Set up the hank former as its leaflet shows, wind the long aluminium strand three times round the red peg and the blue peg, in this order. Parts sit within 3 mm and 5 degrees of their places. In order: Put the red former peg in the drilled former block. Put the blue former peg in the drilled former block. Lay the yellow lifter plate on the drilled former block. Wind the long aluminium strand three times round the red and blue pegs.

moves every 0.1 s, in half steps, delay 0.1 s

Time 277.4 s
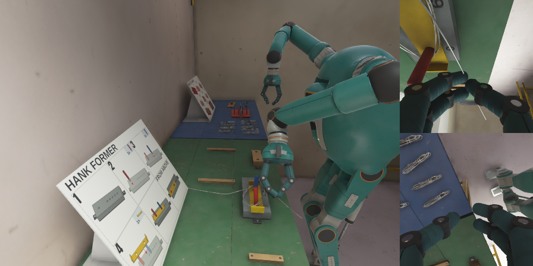C520 R597578585500600499588499452016t500483645i512516647m488516647e632485641 L553604406485579441597500475000t500507644i512494644m488496643e607524390

L509504505503484500500
L515508510506468500500
L514508512506464500500
L515506510506466500500
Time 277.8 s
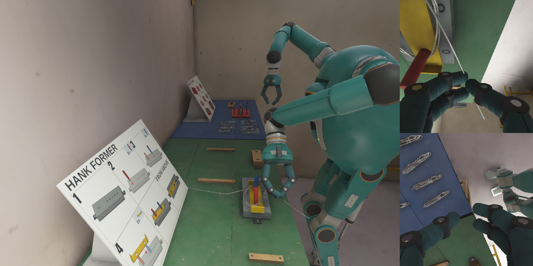C520 R597578585500600499588499452016t500483645i512516647m488516647e632485641 L556606407496581442600500493000t500507644i512494644m488496643e604526392

L513506509506470500500
L509506508506476500500
L508504507504478501500
L509504508504478501500
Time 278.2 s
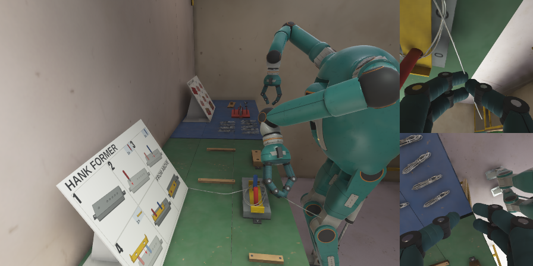C520 R597578585500600499588499452016t500483645i512516647m488516647e632485641 L558607409506583445599500512000t500507644i512494644m488496643e603528392

L509506508507478501500
L508506509507478501500
L508504507504478501500
L508504507504478501500
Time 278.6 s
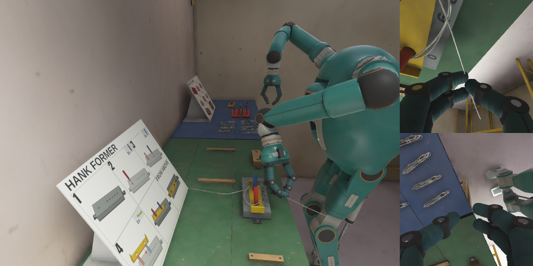C520 R597578585500600499588499452016t500483645i512516647m488516647e632485641 L560608411515586451596500528000t500507644i512494644m488496643e602528393

L508504509504476501500
L506506511505476504500e497496503
L506506511505476504500
L508504509505476504500
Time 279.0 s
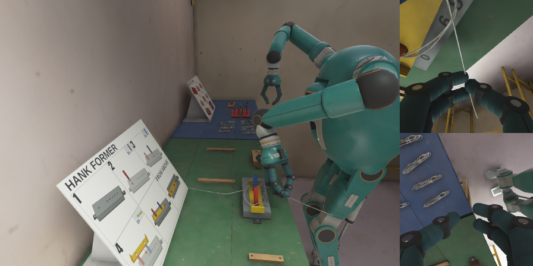C520 R597578585500600499588500452016t500483645i512516647m488516647e632485641 L562609413521588457589501545000t500506644i512494644m488496643e602529393

L509508511506476502500
L508504509506478502500
L508504509506478502500
L508506509505476504500
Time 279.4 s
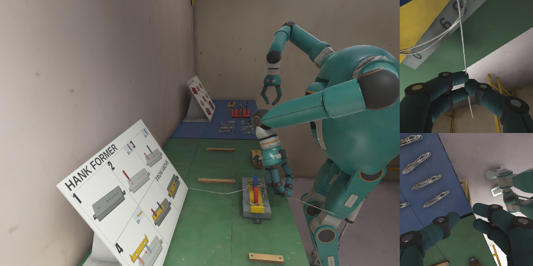C520 R597578585500600499588499452016t500483645i512516647m488516647e632485641 L564610416527590465580500560000t500506644i512495644m488496643e602529393

L506506511503474503500
L505504510505476504500
L505506512503476505500
L505506512503476505500
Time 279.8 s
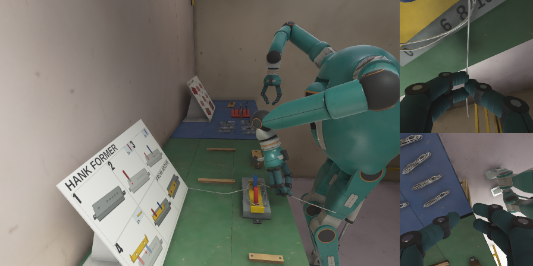C520 R597578585500600499588499452016t500483645i512516647m488516647e632485641 L565611418530592473567500574000t500506644i512495644m488496643e603529392

L505506512505476504500
L506504511505474504500
L506504511503474505500
L504504511503478505500
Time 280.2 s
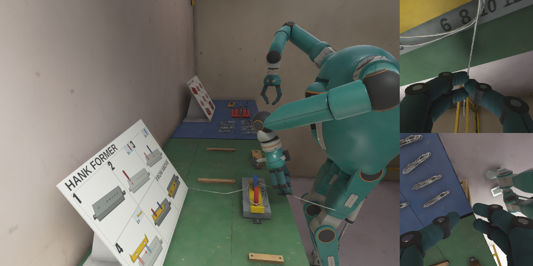C520 R597578585500600499588499452016t500483645i512516647m488516647e632485641 L567613421531593481551500586000t500506644i512495644m488496643e604529392

L502504507503488503500
hold
hold
hold
Lt500515501i500485503m500486503
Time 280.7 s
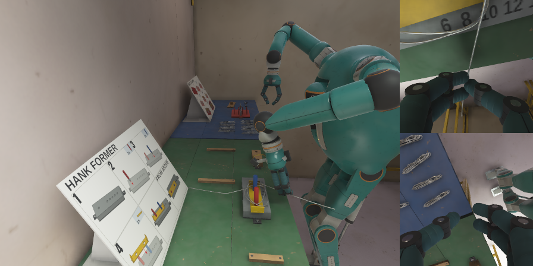C520 R597578585500600499588499452016t500483645i512516647m488516647e632485641 L567613422531594485544500590000t500506644i512495644m488496643e605529391

Lt500519502i500481504m500485504
Lt500520502i500480503
Lt500506501i500493501
Lt500499500i500501499m500497500
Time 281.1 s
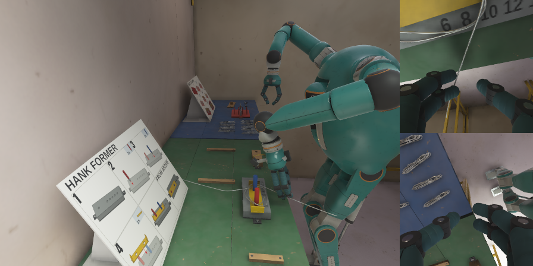C520 R597578585500600499588499452016t500483645i512516647m488516647e632485641 L567613422531594485544500590027t500524646i512477647m488483647e605529391

Lt500496500
Lt500497500i500504500
Li500504500
hold
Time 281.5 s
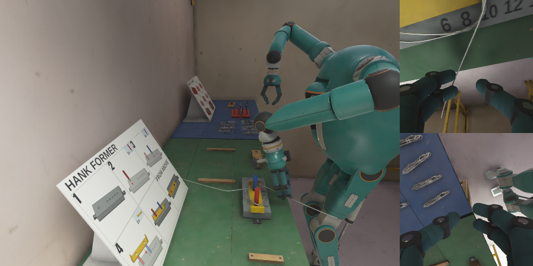C520 R597578585500600499588499452016t500483645i512516647m488516647e632485641 L567613422531594485544500590023t500521646i512479647m488482646e605529391

Li500504499
hold
Li500501500
Li500499500
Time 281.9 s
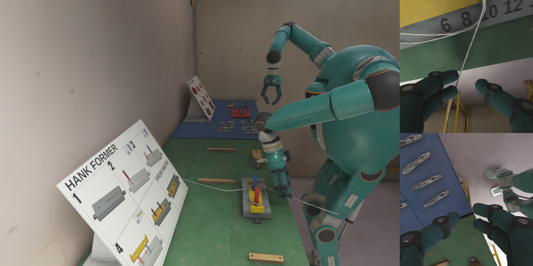C520 R597578585500600499588499452016t500483645i512516647m488516647e632485641 L567613422531594485544500590022t500520646i512482647m488481646e605529391

hold
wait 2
L500480494500498503500
L498456490502498507500
L500438494505498510500
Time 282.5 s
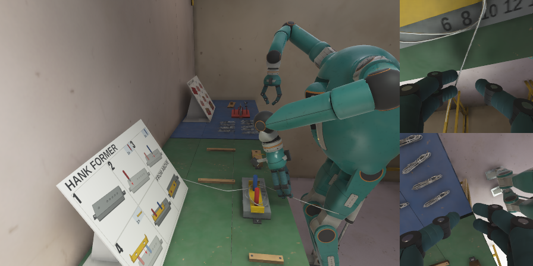C520 R597578585500600499588499452016t500483645i512516647m488516647e632485641 L567612422530594485544500590022t500520646i512481647m488481646e606528391

L500432506505498512500
L497430519505498512500
L493432529506498511500
L485440538506498511500
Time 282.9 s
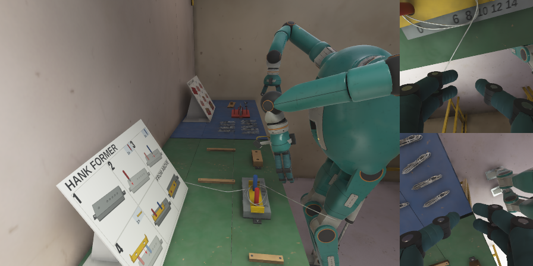C520 R597578585500600499588499452016t500483645i512516647m488516647e632485641 L566597423522597489543501590022t500520646i512481647m488481646e612519388

L479446545505498512500
L472458553505498512500
L468470557506498511500
L466478560506498511500
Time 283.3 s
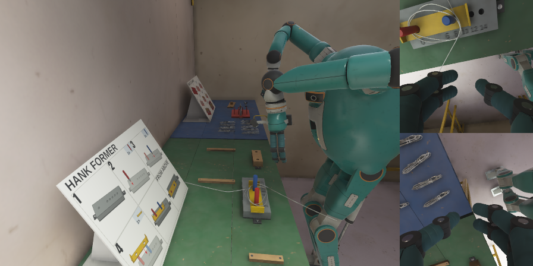C520 R597578585500600499588499452016t500483645i512516647m488516647e632485641 L562585433513599493541501591022t500520646i512481647m488481646e611516389

L463480561505498512500e466504518
L467482556505498512500e469502518
L472484547505498510500
L480488535505498507500
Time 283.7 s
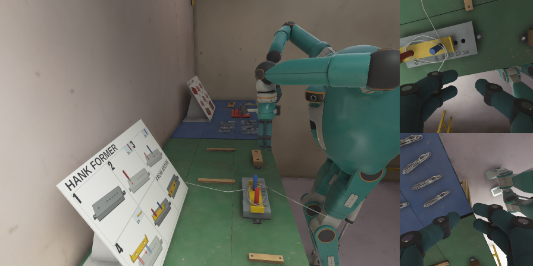C520 R597578585500600499588499452016t500483645i512516647m488516647e632485641 L554581446504600498540501592022t500520646i512481647m488481646e604518393

L485490524
L492496512
L497500503502500501500
L500500500
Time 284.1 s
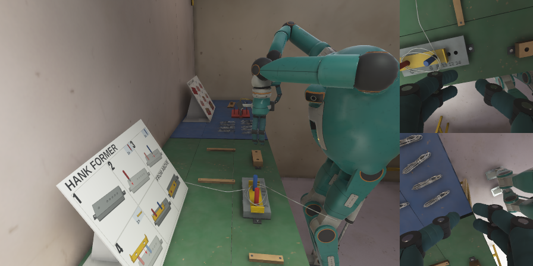C520 R597578585500600499588499452016t500483645i512516647m488516647e632485641 L551579451501600500539500592022t500520646i512481647m488481646e600519395

hold
L497502500t500496500i500504500m500504500
L479506500t500496498i500503499m500502499
L459510498499502502500t500488495i500509497m500509497
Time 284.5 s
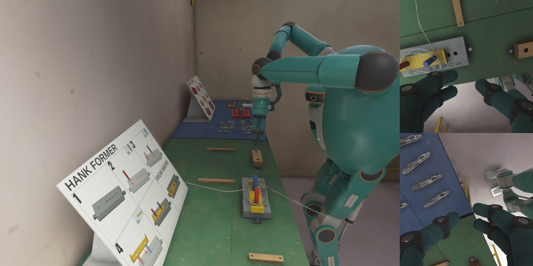C520 R597578585500600499588499452016t500483645i512516647m488516647e632485641 L550579451500600500539500592021t500520646i512481647m488481646e600519395

L438516498t500497499i500502499m500501499
L421520499502502501500t500491497i500507498m500506498
L413524499502502501500t500504503i500498502m500498502
L412528497500504503500t500499500i500501500m500501500
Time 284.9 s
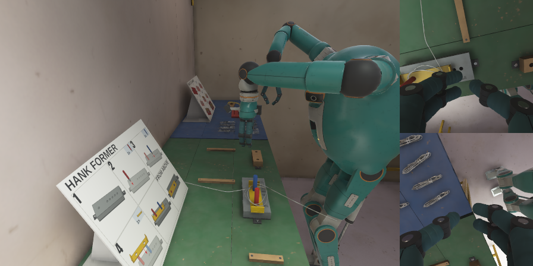C520 R597578585500600499588499452016t500483645i512516647m488516647e632485641 L538582451500600500540500592008t500512643i512487645m488486645e593524400

L412534497t500506503i500497502m500498502
L413536499500502503500i500498501
L421540499499502504500
L429538499499504504500
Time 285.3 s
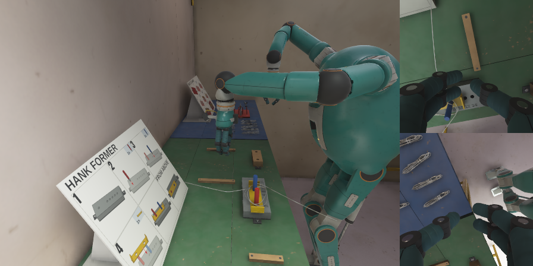C520 R597578585500600499588499452016t500483645i512516647m488516647e632485641 L518589451499600501542499591012t500515645i512486646m488486646e582530411

L440532498
L449526498500502503500
L462520498
L473514500500500503500
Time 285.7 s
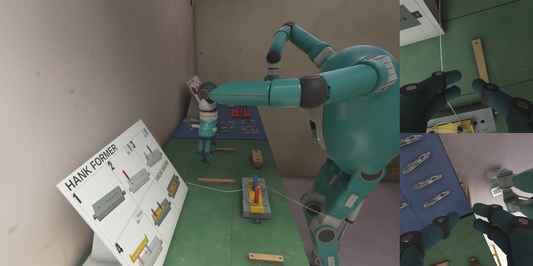C520 R597578585500600499588499452016t500483645i512516647m488516647e632485641 L505596450498600501544500590013t500516646i512486647m488485647e575535422

L487508499
hold
L500500500
hold
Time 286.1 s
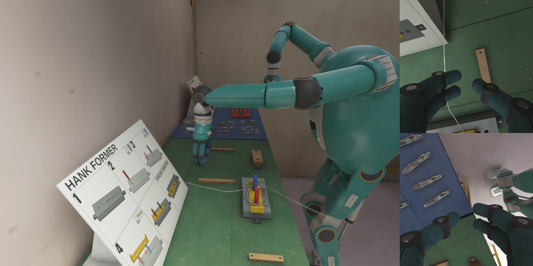C520 R597578585500600499588499452016t500483645i512516647m488516647e632485641 L501598450497600501544500590013t500516646i512486647m488485647e574536425

L500502497
L496512483
L492524466
L490532460
L490534460
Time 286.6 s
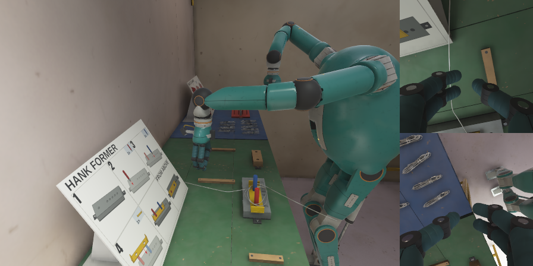C520 R597578585500600499588499452016t500483645i512516647m488516647e632485641 L500602446497600501544500590013t500516646i512486647m488485647e574538425

L492530469
L496522480
L497512492
hold
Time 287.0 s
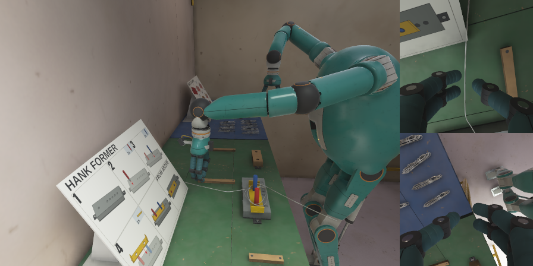C520 R597578585500600499588499452016t500483645i512516647m488516647e632485641 L498607440497600501544500590013t500516646i512486647m488485647e574540427

L500500500
hold
L501502498
L500510500
L500516500
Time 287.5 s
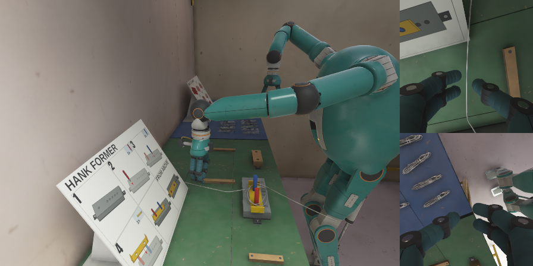C520 R597578585500600499588499452016t500483645i512516647m488516647e632485641 L498608440497600501544500590013t500516646i512486647m488485647e574540427

L500520500
L500520500
L499520502
L499516502
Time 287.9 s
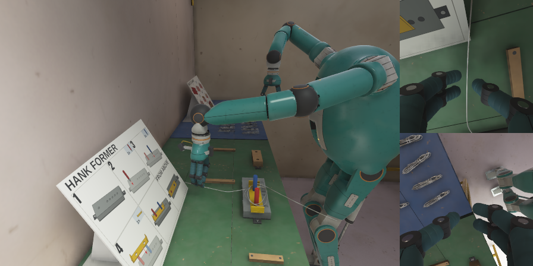C520 R597578585500600499588499452016t500483645i512516647m488516647e632485641 L498612439497600501544500590013t500516646i512486647m488485647e573542428

L500510500
hold
hold
hold
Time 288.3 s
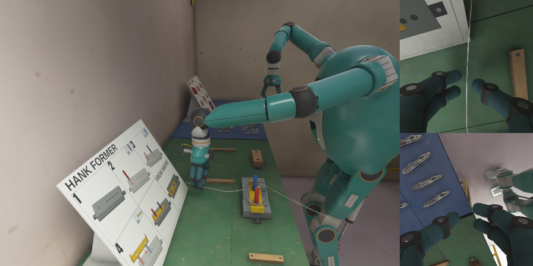C520 R597578585500600499588499452016t500483645i512516647m488516647e632485641 L498614440497600501544500590013t500516646i512486647m488485647e573544429

Lt500488497i500512496m500512496
hold
hold
hold
hold
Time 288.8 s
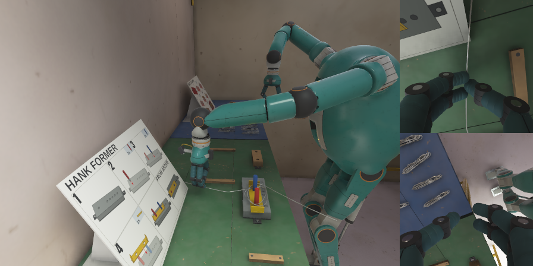C520 R597578585500600499588499452016t500483645i512516647m488516647e632485641 L498614440497600501544500590000t500506643i512496643m488496644e573544429

Lm500502500
hold
hold
hold
Lt500510502i500490503m500490503
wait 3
Lt500501500m500498500
